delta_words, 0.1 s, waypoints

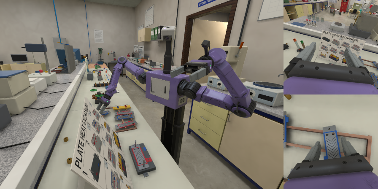R -367 515 1032, -48 80 -36, -61 0 79, 67. L 164 94 511, -83 31 -47, -49 4 87, 94. Base. Camera 1505, 1 33 94, 100 -2 0

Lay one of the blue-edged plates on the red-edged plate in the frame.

R left 1 down 22 L right 1 B501500500
